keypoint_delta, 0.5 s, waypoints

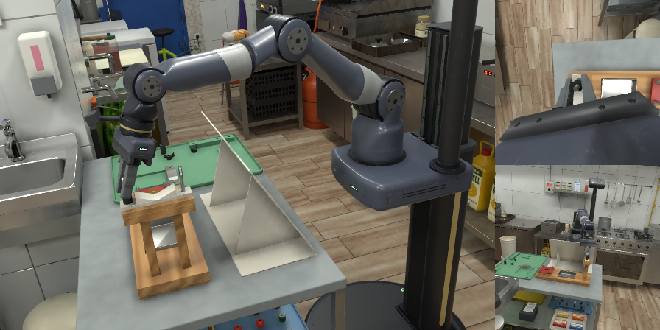R -292 442 844, -32 93 -20, -52 0 85, 18. Base. Camera 1556, -4 43 90, 100 8 0

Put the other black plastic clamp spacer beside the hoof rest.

R501500500506499489493499511 B500500500
